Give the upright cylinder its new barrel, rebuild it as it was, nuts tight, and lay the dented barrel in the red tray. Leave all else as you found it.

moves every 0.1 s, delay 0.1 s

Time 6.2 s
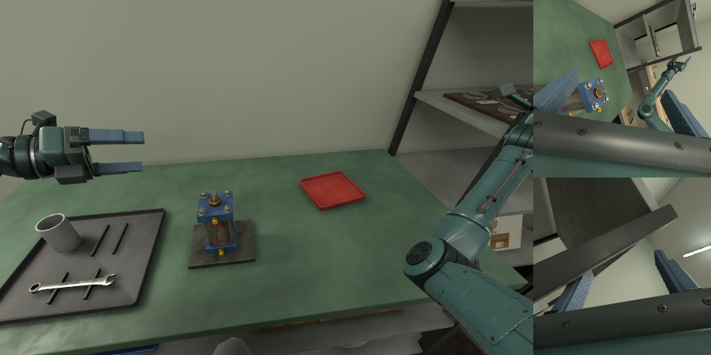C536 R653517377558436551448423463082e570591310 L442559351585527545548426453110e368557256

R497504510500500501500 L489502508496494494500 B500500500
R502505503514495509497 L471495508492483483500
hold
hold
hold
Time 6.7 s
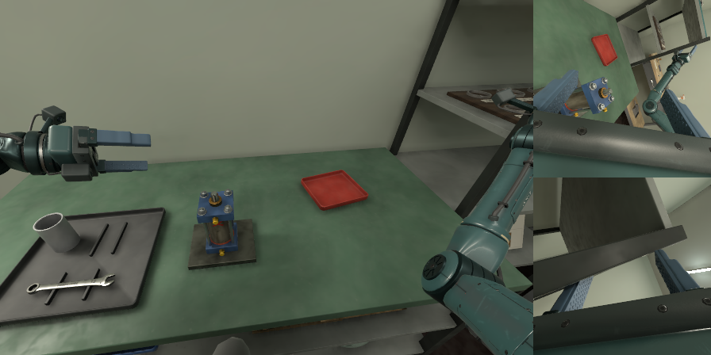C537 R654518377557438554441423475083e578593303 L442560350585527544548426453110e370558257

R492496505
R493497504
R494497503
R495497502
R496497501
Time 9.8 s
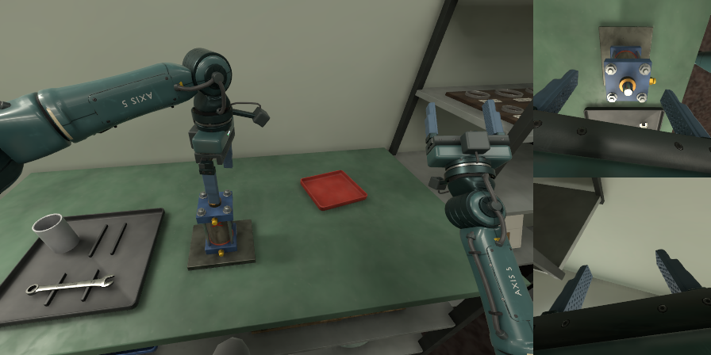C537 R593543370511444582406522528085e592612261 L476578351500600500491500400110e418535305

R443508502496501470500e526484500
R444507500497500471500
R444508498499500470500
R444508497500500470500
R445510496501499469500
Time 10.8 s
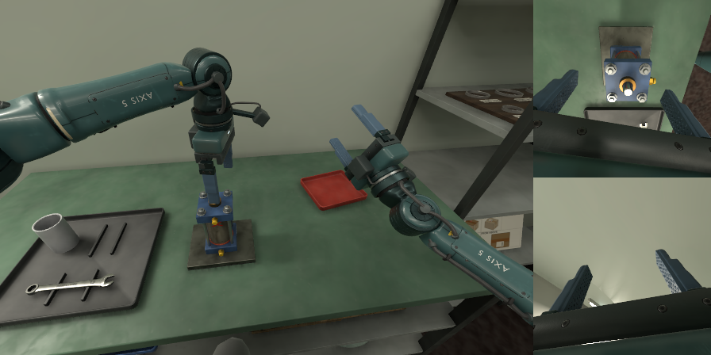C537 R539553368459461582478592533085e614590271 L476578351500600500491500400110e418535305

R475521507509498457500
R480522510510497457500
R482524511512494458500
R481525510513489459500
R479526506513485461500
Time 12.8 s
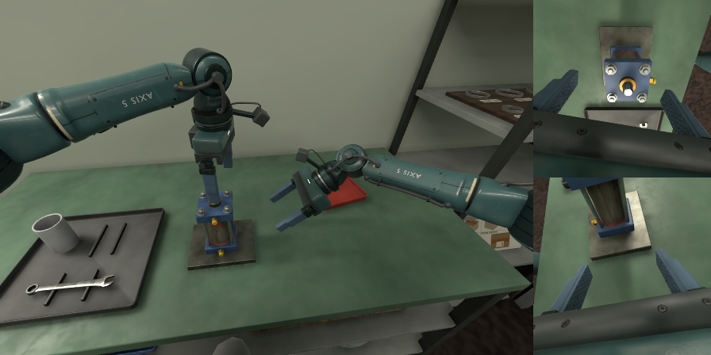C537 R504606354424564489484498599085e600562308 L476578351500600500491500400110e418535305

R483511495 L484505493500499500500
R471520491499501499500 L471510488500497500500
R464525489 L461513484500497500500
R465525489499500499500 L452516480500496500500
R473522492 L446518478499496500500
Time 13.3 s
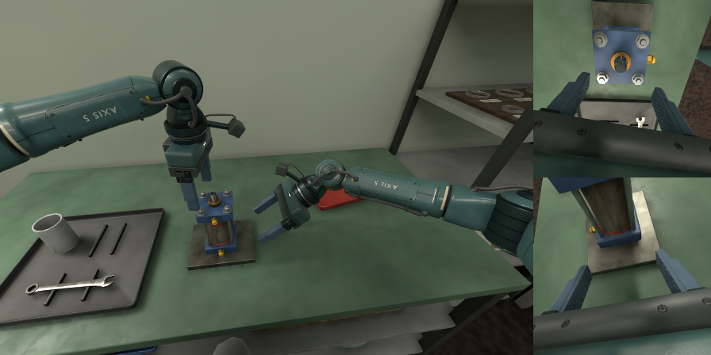C537 R491615350424564489485499599085e594566311 L462583345500600501495501400080e407537300

R485518495499501500500 L444519477499495500500
R493515497 L444519476500495500500
R497513499 L445518477500496500500
R499513499 L444519476499496500500
R501516499 L444519477499495500500e468505455
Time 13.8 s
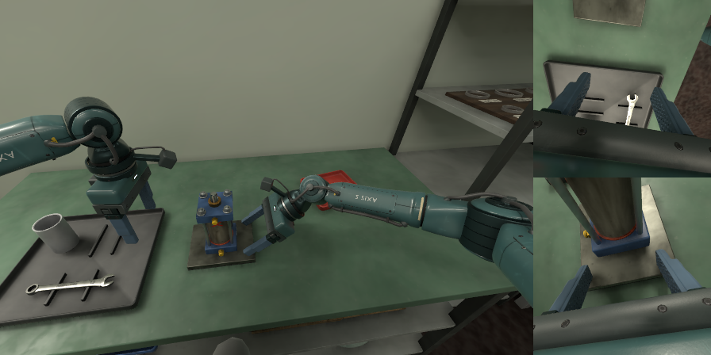C537 R485622348423564490486499599085e588571312 L433593333500600501503501400080e383543282

R502520499 L445519478499495500500e473503455
R503521498 L449517480500496500500
L455516483499497500500
L466512488499497501500
L478508493
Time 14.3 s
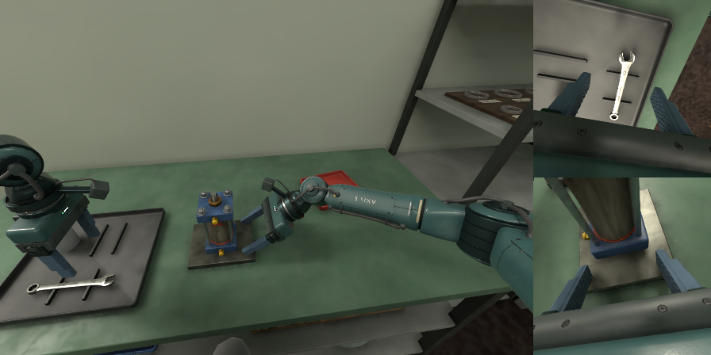C537 R485622349422561490486499599085e587573313 L407601322501600500511500401080e370545260

L490504498
hold
hold
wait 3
L500501504
hold
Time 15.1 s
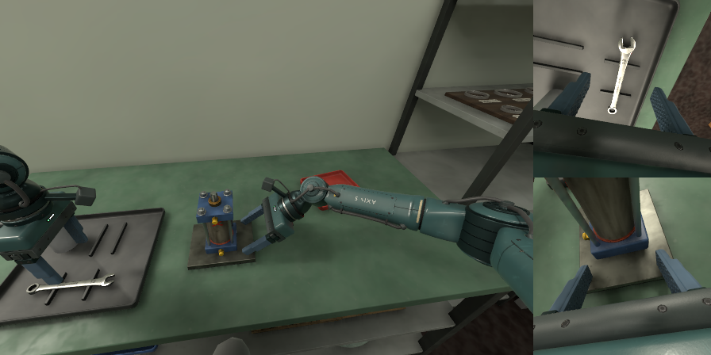C537 R484622349421561490486499599085e587573312 L403603321500600500512500401080e368546255

hold
hold
R504523497 L494509501499500504460
R504524498 L487518499498499510460
L478530497496499517460
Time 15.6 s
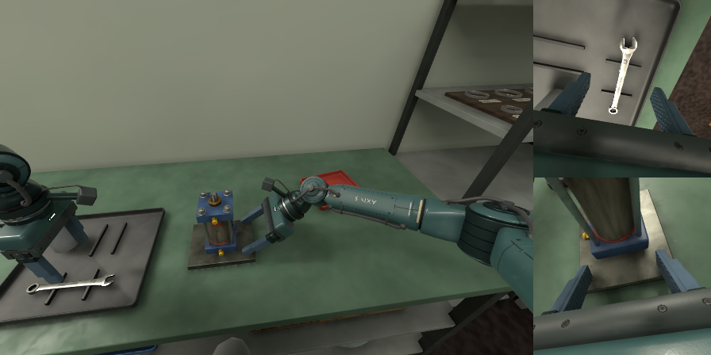C537 R485622349421561490486499599085e587573312 L402604321498600500512500401078e369546256

R503525497 L473537497495500522460
L477536498495500519466
L485530499497500512500
L493524500499500506500
L497520501
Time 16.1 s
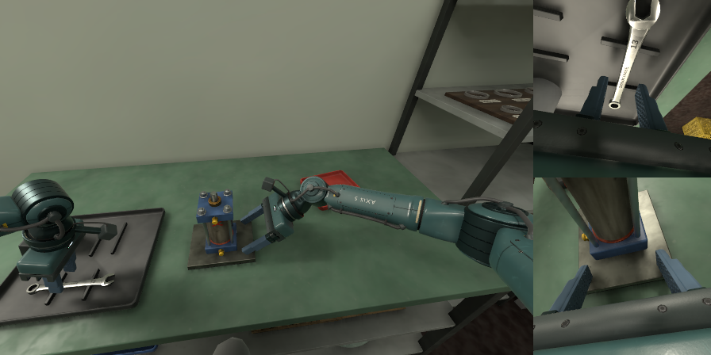C537 R484622349421560490486499599085e587573312 L392620319469595493513497401033e371551262

L499512502
hold
L500501502
hold
L500501502499500500474
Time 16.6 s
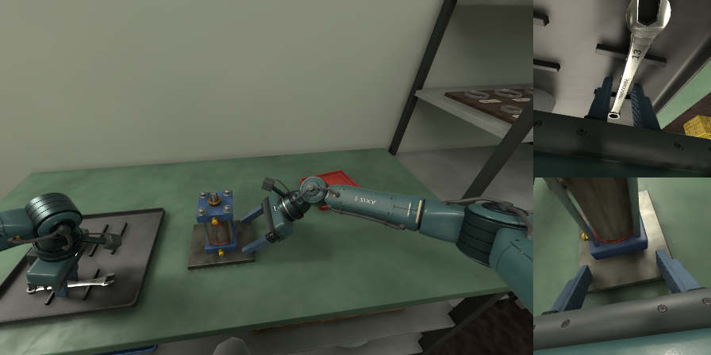C537 R484622349421560490486499599085e587573313 L391625319467594493513497401026e371553263

hold
hold
hold
hold
hold
L500492502
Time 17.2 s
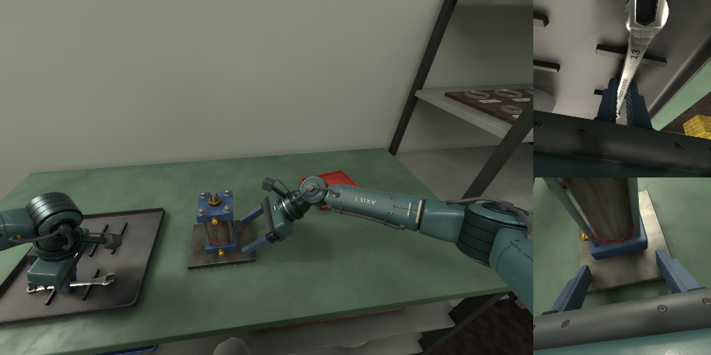C537 R484622349421560490486499599085e587573312 L391625319466594492513497401013e372553263

L500481502
L500466502e497485496
L500454502
L502443506500502500500
L505440511499505500500
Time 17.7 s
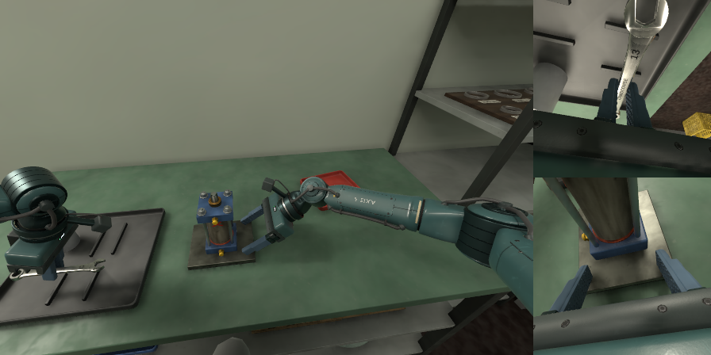C537 R484622349421560490486499599085e587573312 L391609319467594493513497401013e370548261

L513442521499512500500
L522449532500520500500
L532461542500527500500
L540474548500532500500
L545485551500534500500e527488539
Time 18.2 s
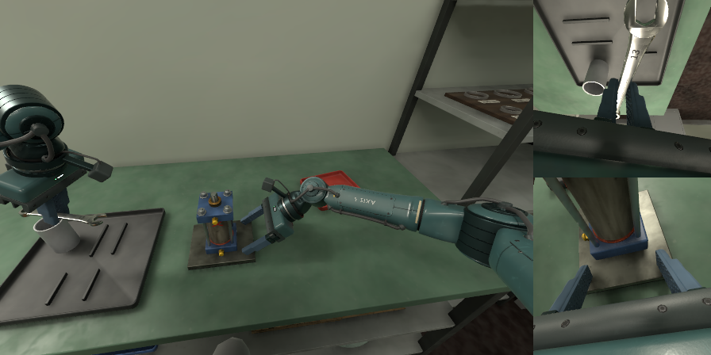C537 R484622349421561490486499599085e587573313 L400583331466594502485497401013e375539270

L549492551500534500500e528489535
Re496501502 L551499548501534499500
L554502546501535499500
L555504544500534499500
L558505542500534499500
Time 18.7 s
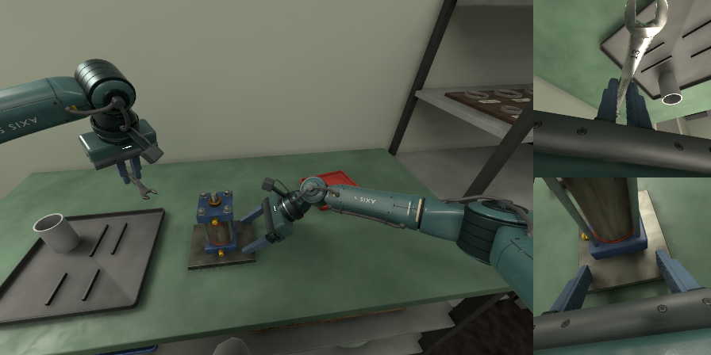C537 R484622349421561490486499599085e587572313 L429578357476594524426498433013e390535289

L560504539500534499500
L561504536500533499500
L563504534500534498500
L563505531500534498500
L562505526500533499500
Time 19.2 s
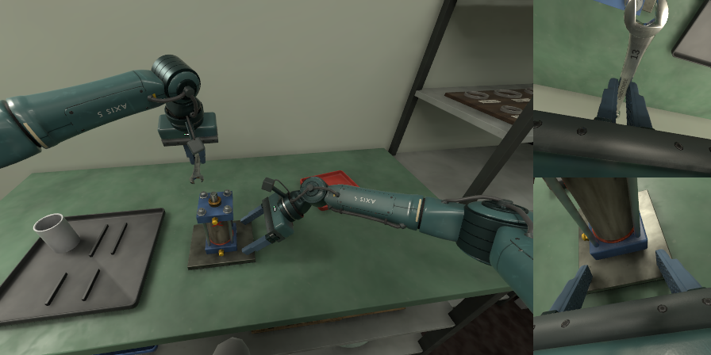C537 R484622349421561490486499599085e587572313 L460579376495594533401499488013e410536303

L558507522500531499500
L543514516500523499500
L524522510500512499500
L508526505
L500524502
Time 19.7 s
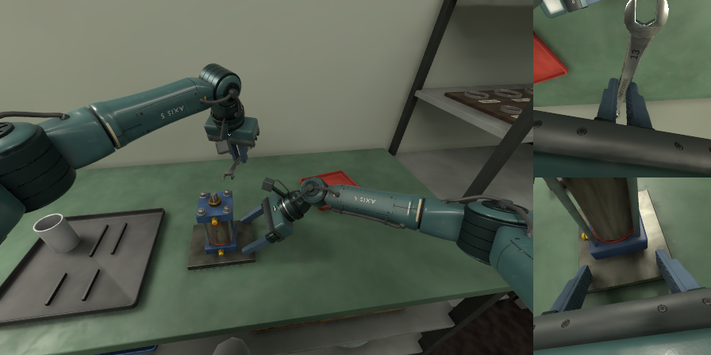C537 R484622349421561490486499599085e587572313 L482583383509594533404500527013e429539309

L498515501
hold
L499502502500499500500
hold
hold
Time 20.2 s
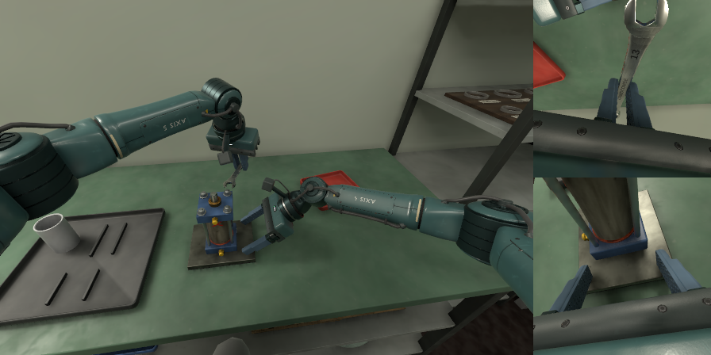C537 R484622349421561490486499599085e587572313 L482589383509594533404500526013e429542309

hold
hold
hold
L499503503
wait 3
L501502499
L501501497
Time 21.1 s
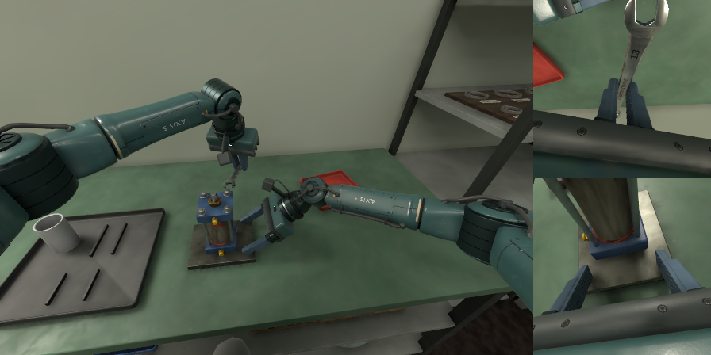C537 R484622349421561490486499599085e587572313 L482590383509594533404500526013e429543309

L500501497
L500502498
L499502499
L498502499
L497502500499498499500
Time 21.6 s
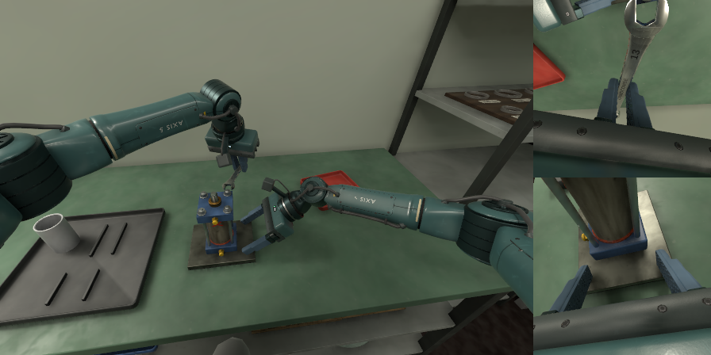C537 R484622349421561490486499599085e587572313 L482590381509594534404499527013e427542308

L496502500499497500500
L495502501499496500500
L494502501499494500500
L494501501500493500500
L495501501500494500500
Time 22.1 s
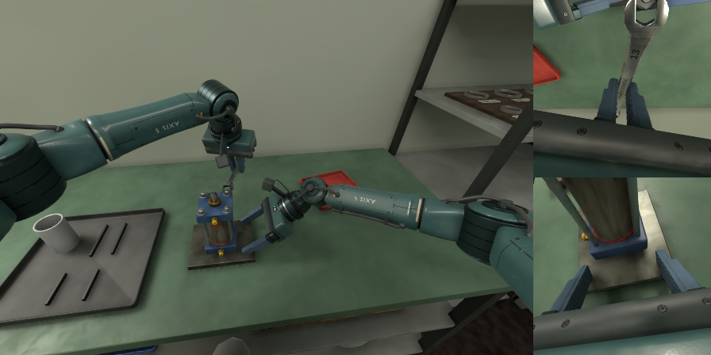C537 R484622349421560490486499599085e587572313 L480590381507594533402501520013e425542308

hold
hold
hold
L500503500
L500504499500499500500
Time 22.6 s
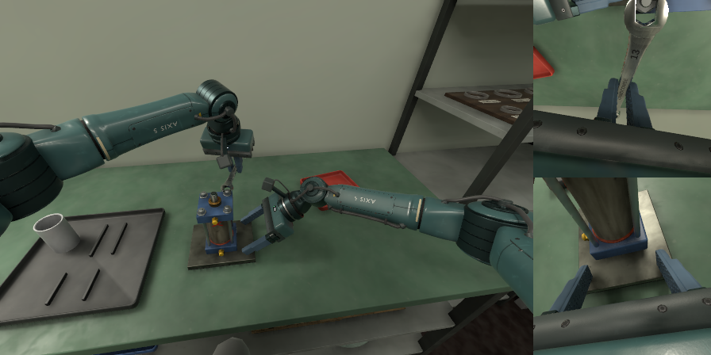C537 R484622349421561490486499599085e587572313 L479590380506594534401501515013e425542308

L499504499500498500500
L497503500499496500500
L494502501499491500500
L490501502500487500500
L489501502500486500500
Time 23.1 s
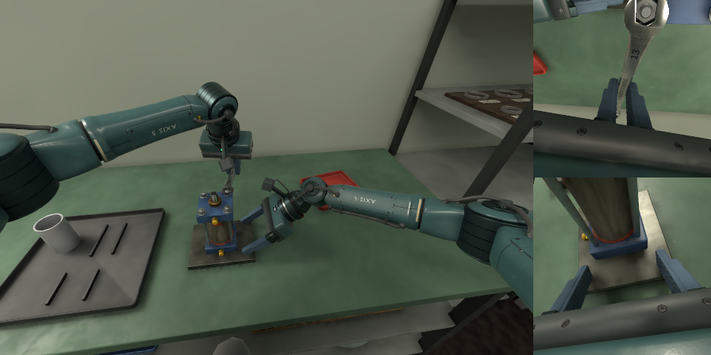C537 R484622349421561490486499599085e587572313 L478590379503594534400501507013e424542308

L485501502500483501500
L484501501500482501500
L485501501500483501500
L489501501499488501500
hold
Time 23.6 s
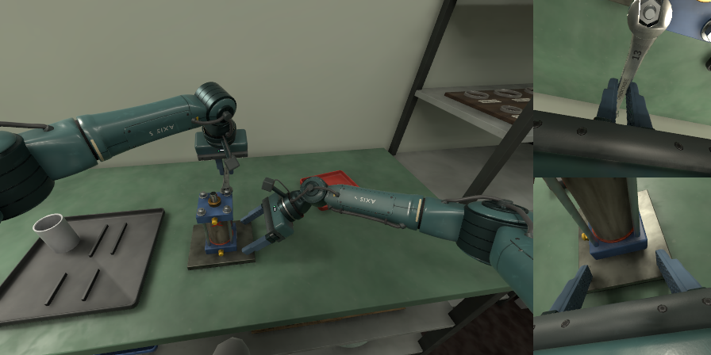C537 R484622349421560490486499599085e587572313 L472590379495594534401501483013e423541307

hold
hold
L491501500500490500500
L484501498500481500500
L481501495500475501500
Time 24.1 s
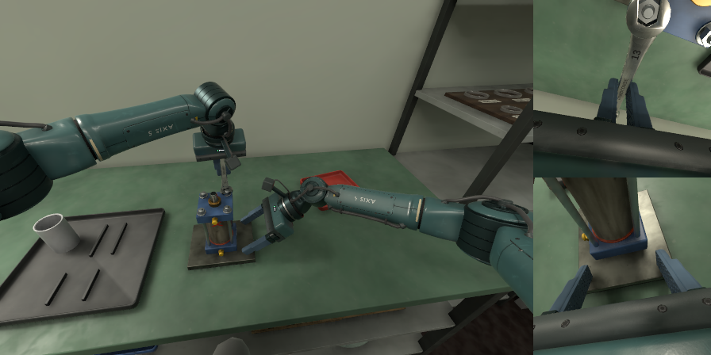C537 R484622349421560490486499599085e587572313 L470590378492594533403501474013e422541307

L481501495500476501500
L485500502499486500500
L487497510499496500500
L491487512
L492479508
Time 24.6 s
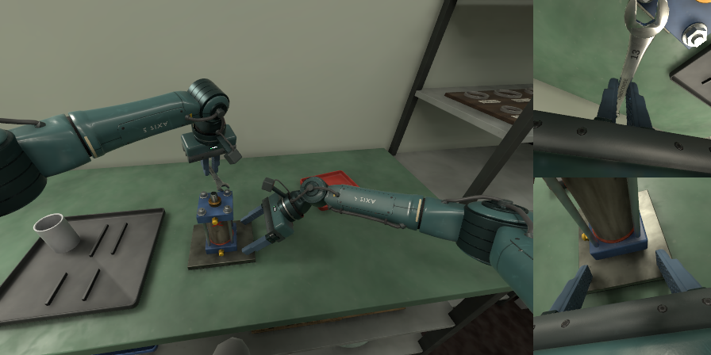C537 R484622349421561490486499599085e587572313 L462589378483594529414500450013e421540307

L488478496500497500500
L479485484500493500500
L469493469500489500500
L464501461499486500500
L471511466499487500500
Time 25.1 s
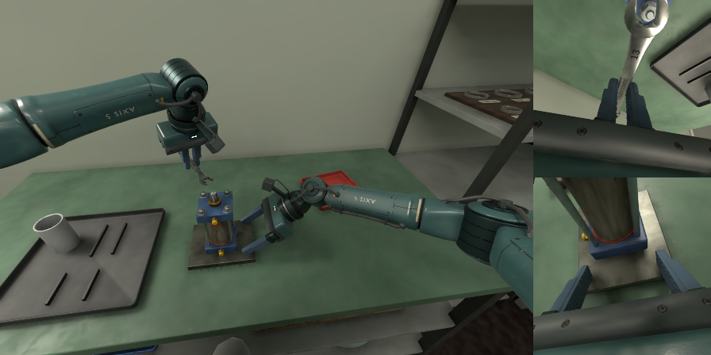C537 R484622349421560490486499599085e587572313 L452580369480594528420501440013e412535303

L482521477499490500500
L492526489499494500500
L497524496499497500500
L500515500
L500507502499499500500
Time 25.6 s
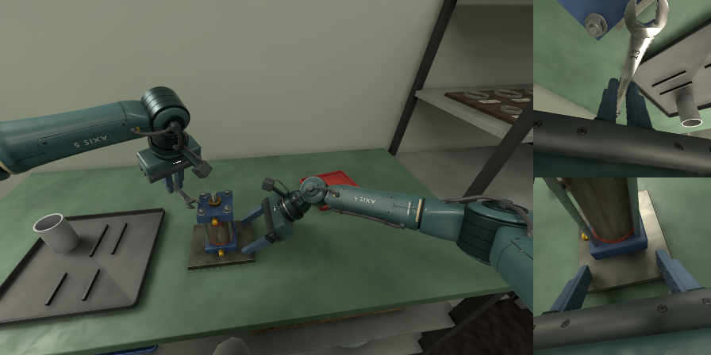C537 R484622349421561490486499599085e587572313 L445589360476594525429500430013e401539298

hold
hold
L502501501
L504501500
L505501500
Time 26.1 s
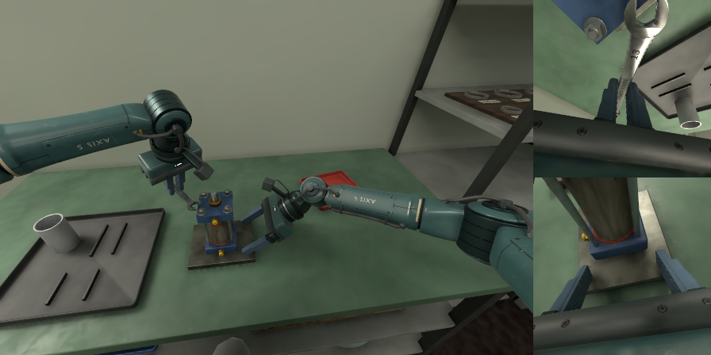C537 R484622349421561490486499599085e587572313 L445590359476594524429500430013e402539298

L503501500
L502501499500500500500
L501501498
L500502498500499500500
L499502498500497500500
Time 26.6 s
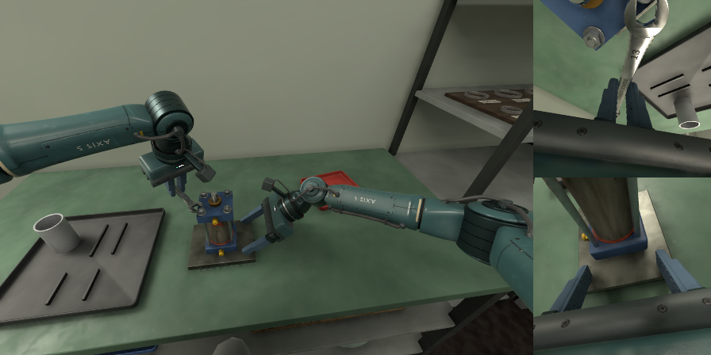C537 R484622349421561490486499599085e587572313 L447590358476594525429500430013e402539298

L497502497499496500500
L497502497499494500500
L498501497499494500500
L499501498499494500500
L500501499
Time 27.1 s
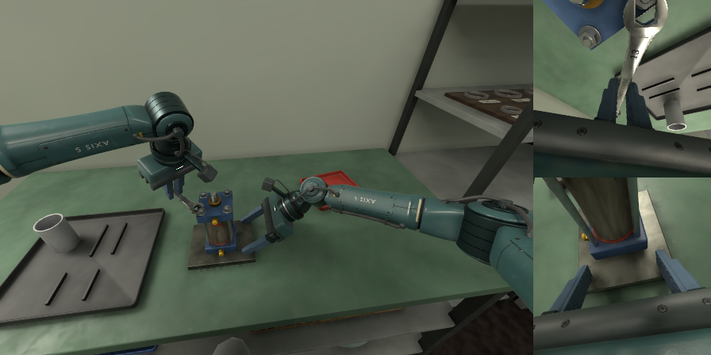C537 R484622349421561490486499599085e587572313 L446590356474594522436500423013e401539298

hold
L500502502500500500500
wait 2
L501502502
L503503502500499500500
L503503500500498500500
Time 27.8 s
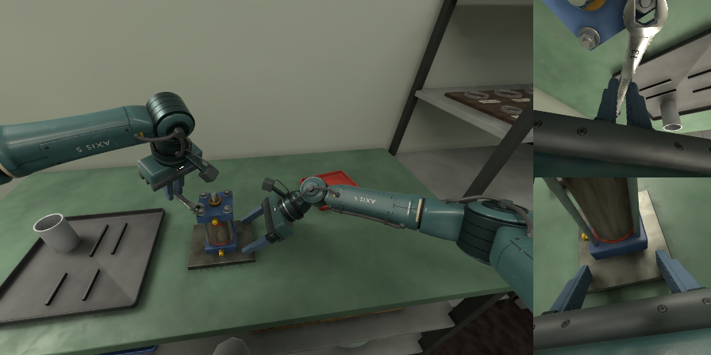C537 R484622349421561490486499599085e587572313 L446590355473594521438500422013e402539298

L501502499500495500500
L498501497500491500500
L496501495500488500500
L495502493500486500500
L493501490499483500500
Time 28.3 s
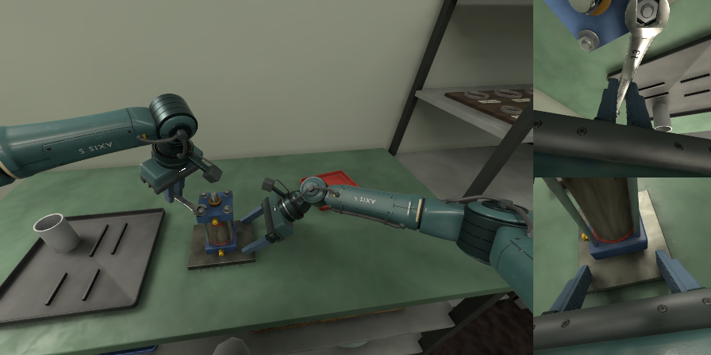C537 R484622349421560490486499599085e587572313 L446590353471594519445501416013e402540298

L493501489499482500500
L494501489499483500500e501493500
Le500490499
L498501497499495500500
hold
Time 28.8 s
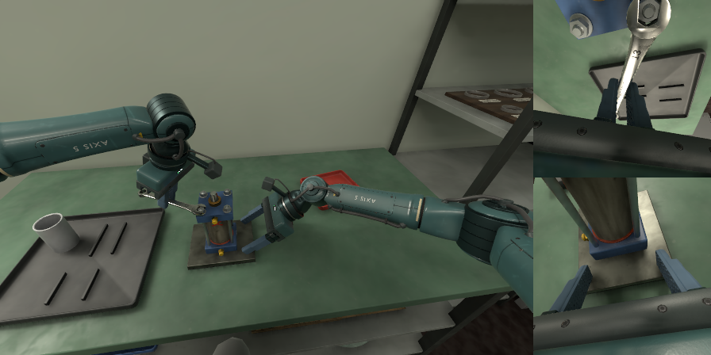C537 R484622349421560490486499599085e587572313 L444590348468594512466501406013e401537298

hold
L498501495499490500500
L496501488499482500500e500491499
L496501485499478500500e501486499
L497501485499479500500e502485499
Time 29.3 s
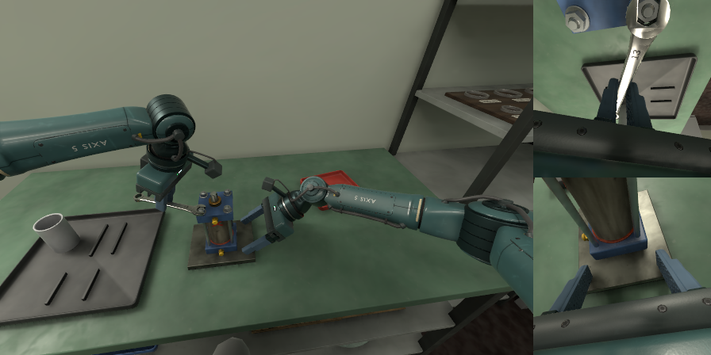C537 R484622349421561490486499599085e587572313 L443590346467594508478501402013e401536298

L494500489499484500500e497489496
L489498494499492500500
L487492498
L489485501500500500500
L492480505500499500500e498485495
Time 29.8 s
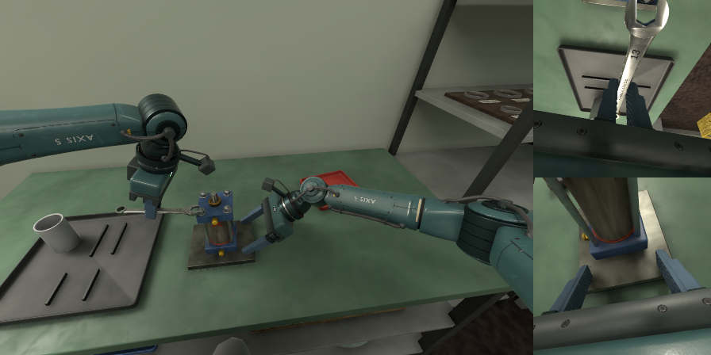C537 R484622349421561490486499599085e587572313 L439589340466594500501500400013e399531295

L494479509499495500500e504479497
L496486515499489501500
L498497520500485501500
L500512518500486500500
L502522511500490500500
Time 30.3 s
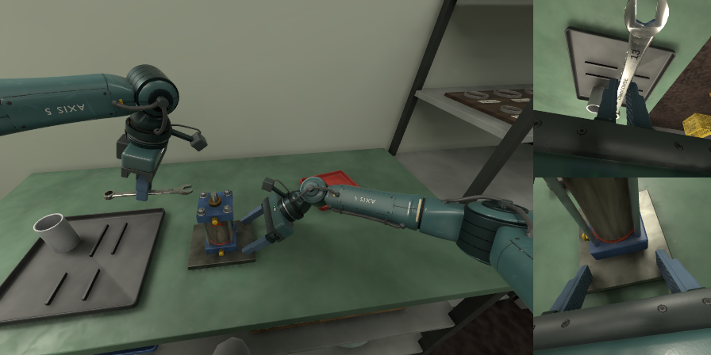C537 R484622349421561490486499599085e587572313 L437580343466594496511500401013e402525296

L502525505500494500500
L502521502500497500500
L501513502
hold
hold
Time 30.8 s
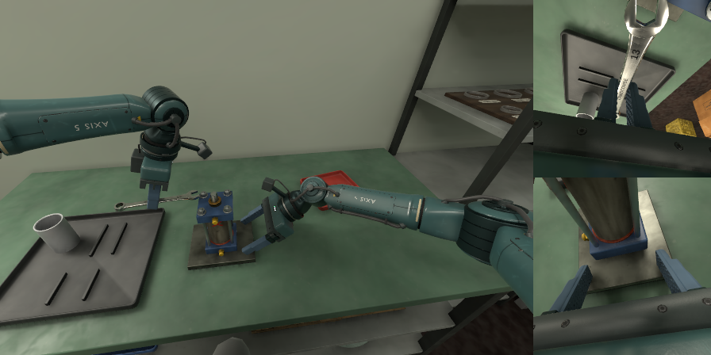C537 R484622349421561490486499599085e587572313 L438590347467594491525500403013e404530298

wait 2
L502502503
L503502505
L504501505
L503501504
L503501502
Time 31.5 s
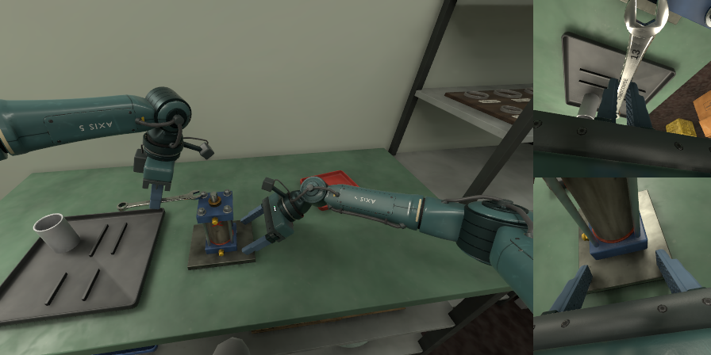C537 R484622349421561490486499599085e587572313 L438590347467594491525500403013e405530299

L503501501
L504501500500498500500
L503502499500497500500
L503502498499496500500
L503502498499494499500
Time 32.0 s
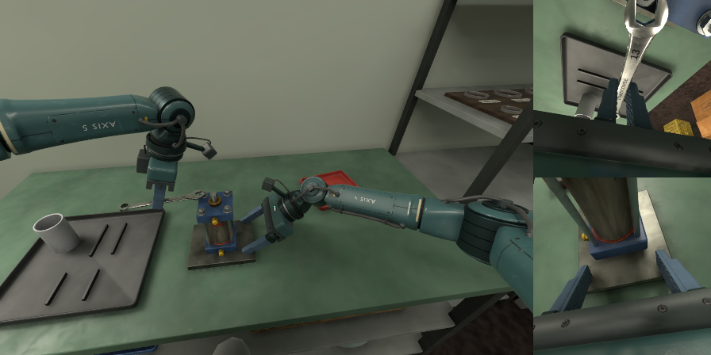C537 R484622349421561490486499599085e587572313 L440590347467594491527501404013e406530299

L504502498499494500500
L503501499500494500500
L502501500500496500500
hold
hold
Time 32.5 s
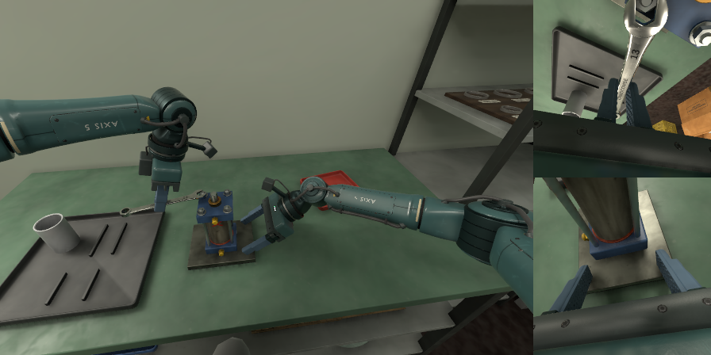C537 R484622349421561490486499599085e587572313 L442590345468594488537500407013e407530300

hold
L501502505
L503503506
L504503504500498500500
L503502501500495500500
L503502497500491500500
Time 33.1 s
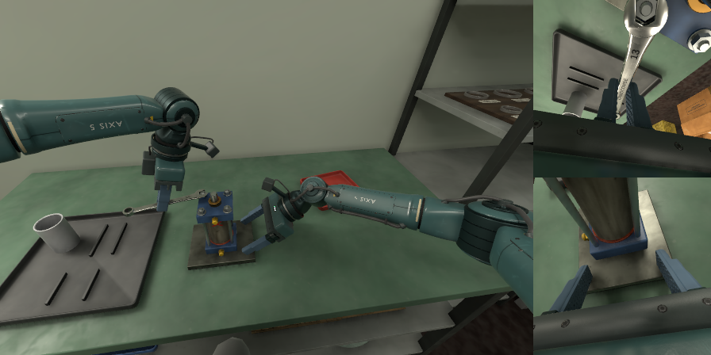C537 R484622349421561490486499599085e587572313 L443590346468594487538500407013e408531301

L504502494500487500500
L505501493500485500500
L506502491499484500500
L507502491499483500500
L508502491499484500500
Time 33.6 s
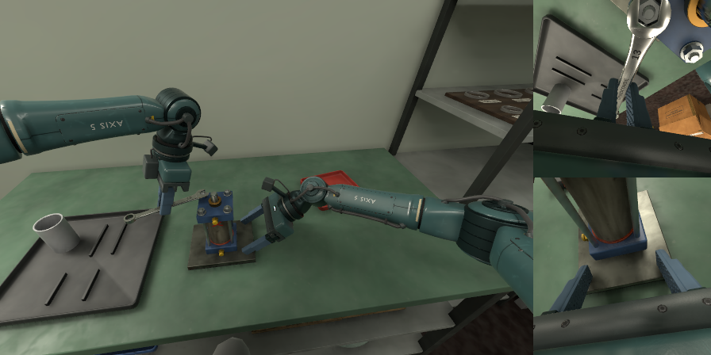C537 R484622349421561490486499599085e587572313 L445590342471594482555501416013e408531300

L505502495499489500500
L503502498
hold
hold
L505502496499490499500
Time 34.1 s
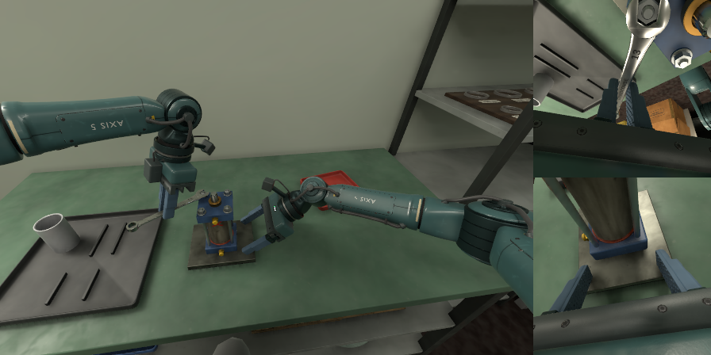C537 R484622349421561490486499599085e587572313 L447590340474594479566501425013e408531301

L511502492499481499500
L514501490499476500500
L514501490499477500500e501498500
L507500489499486500500
L499497488
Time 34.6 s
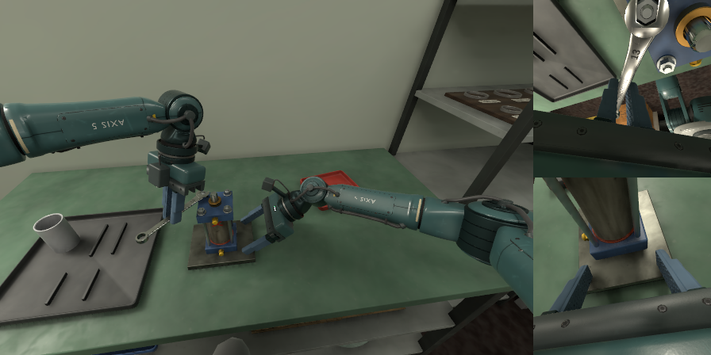C537 R484622349421560490486499599085e587572313 L452590335482594471585500447013e408532301

L496487489
L498478492e496479493
L509477490500497500500e502476495
L522484484500493500500e506484499
L537492476500489500500e511491503
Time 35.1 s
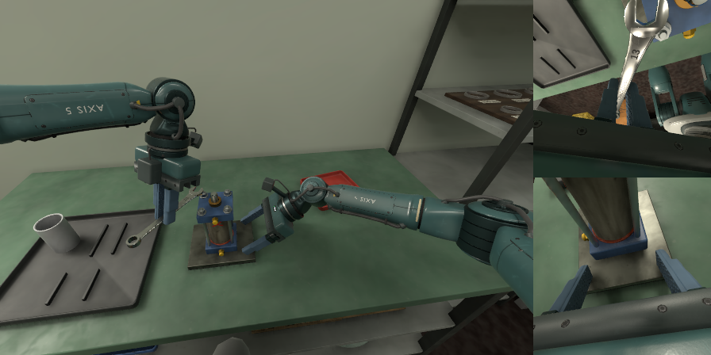C537 R484622349421561490486499599085e587572313 L453582329483594470588500452013e405525298

L545500473500486500500
L538511479499487500500
L525520488499490499500
L513525497499494499500
L506523502500497499500
